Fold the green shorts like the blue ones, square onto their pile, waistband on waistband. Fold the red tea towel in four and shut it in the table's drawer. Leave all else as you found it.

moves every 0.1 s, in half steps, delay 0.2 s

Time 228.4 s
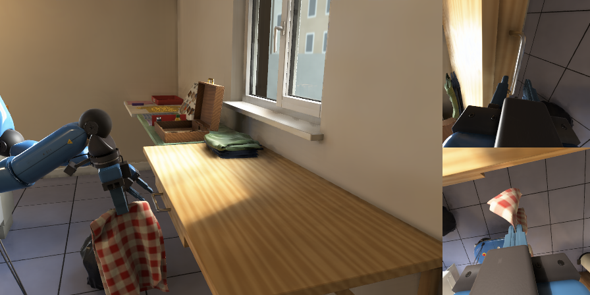C514 R438596456521598506531499405004e354574451 L433628561567570523433571477034e314576551

L501498502
hold
hold
hold
hold
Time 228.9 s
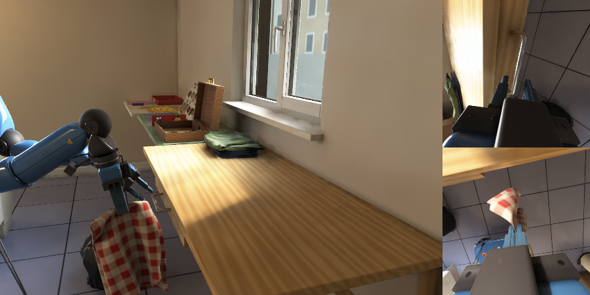C514 R438596456521598506531499405004e354574451 L433628561567570523433571477034e314575551

hold
L498500501
hold
hold
hold
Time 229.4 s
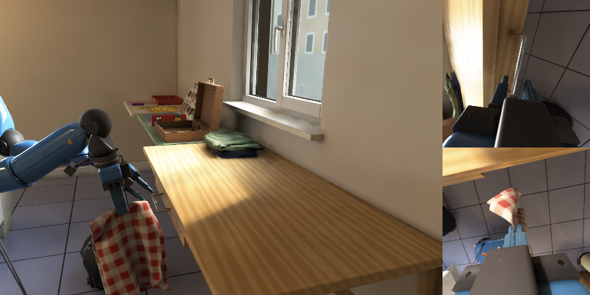C514 R438596456521598506531499405004e354574451 L433628561567571523433571477034e314576551

hold
hold
hold
hold
hold
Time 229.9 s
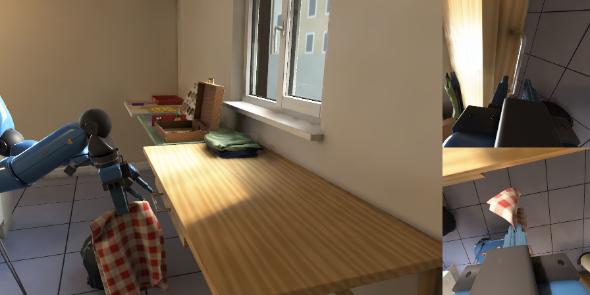C514 R438596456521598506531499405004e354574451 L433628561567571523433571477034e314576551

hold
L507508501
L514516504
L521520509
L525526509
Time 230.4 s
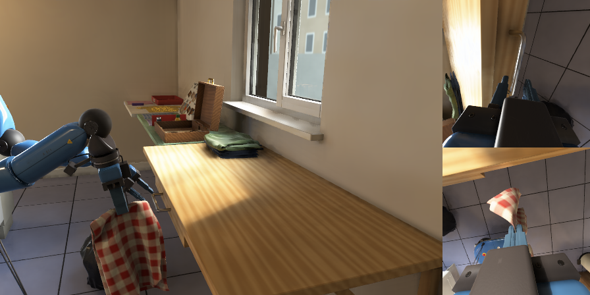C514 R438596456521598506531499405004e354574451 L434629562567571523433571477034e315575551

L527526508
L525526509
R498500501 L521522509
L515518506
L508510502
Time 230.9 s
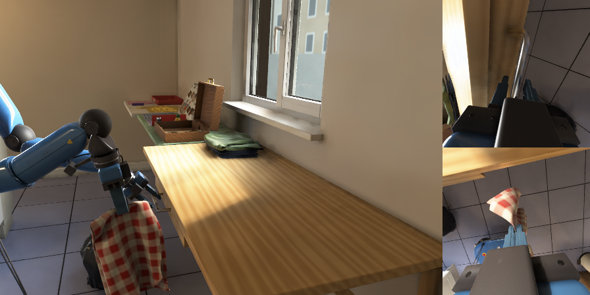C514 R438596456521598506531499405004e354574451 L441637564567571523433571477034e326570552

hold
hold
L498498501500500500485
hold
L500500500
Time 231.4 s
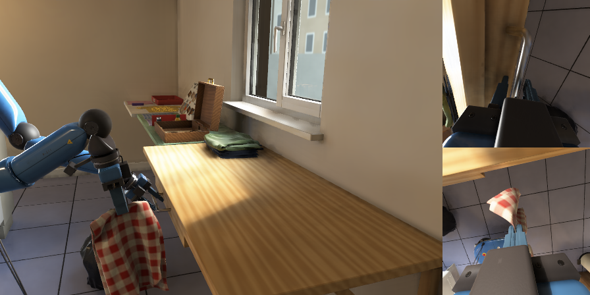C514 R438596456521598506531499405004e354574451 L443638565567570523433571477034e328569552

hold
hold
hold
L500498500500500500481
hold
hold
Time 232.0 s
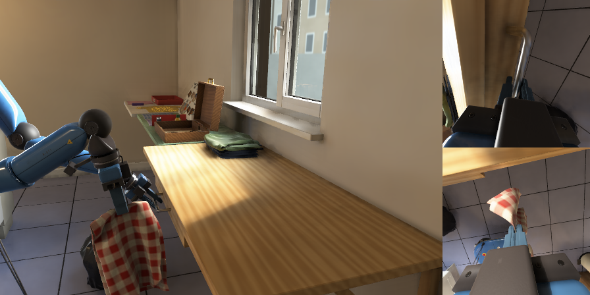C514 R438596456521598506531499405004e354574451 L443638565567570523433571477012e328569552

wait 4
L492500498
L485498494
L477498492
L473498492
L469498490
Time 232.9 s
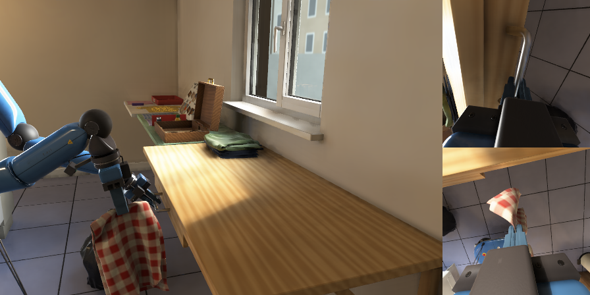C514 R438596456520598506531499405004e354574451 L441638564567571523433571477012e326570552

L466498489
L461498488
L457498485
L455498486
L455498486
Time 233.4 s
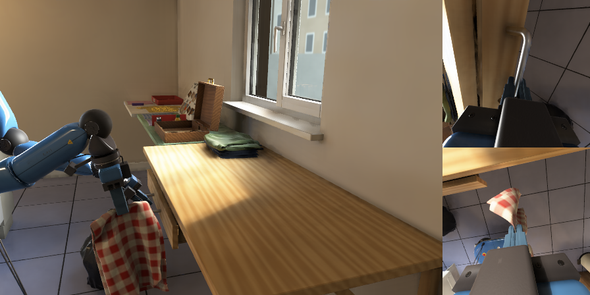C514 R438596456520598506531499405004e354574451 L433638561567571523433571477012e316575551

L455500486
L455500486
L455500486
L455500486
L453500485
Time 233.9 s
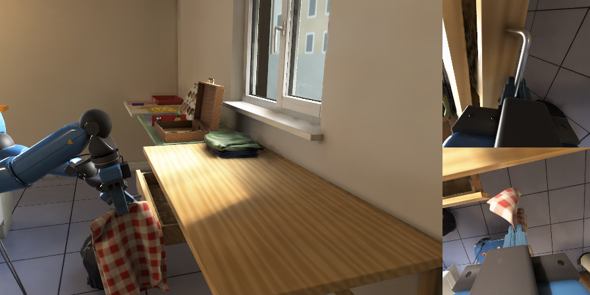C514 R438596456520598506531499405004e354574451 L421638557567571523433571477012e304579551

L454500487
L455500486
L456500488
L461500488
L464500488
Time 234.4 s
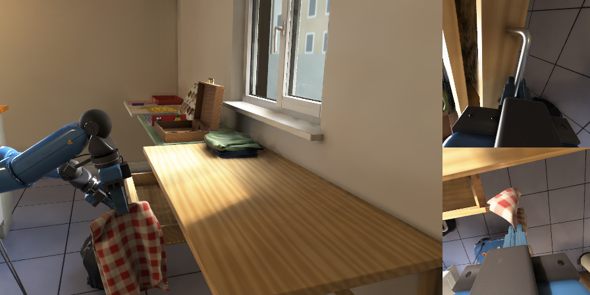C514 R438596456520598506531499405004e354574451 L409638553567570523433571477012e292580551

L467500491
L473500492
L478500494
L482500496
L489500497
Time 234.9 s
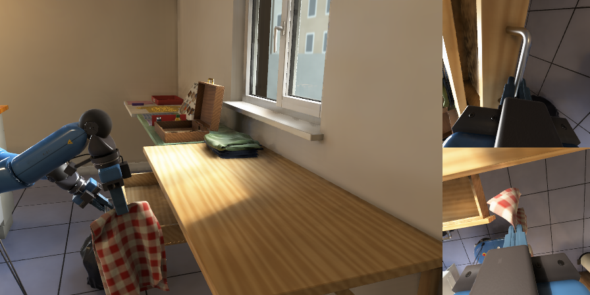C514 R438596456520598506531499405004e354574451 L400638550567570523433571477012e283581552

R500498500
hold
L498500501
L498500501500500500509
L495500498
L490500499
L485500497
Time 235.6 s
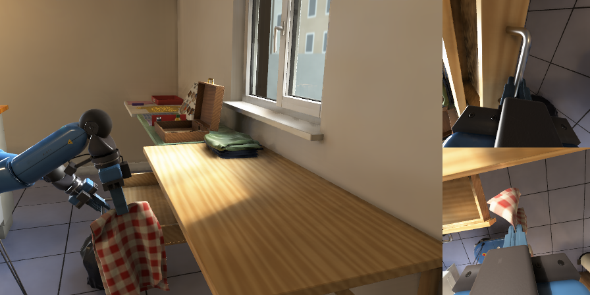C514 R438596456521598506531499405004e354574451 L397638550567570523433571477012e281581553

L482500496
L478500494
L475500493
L474500494
L475500493
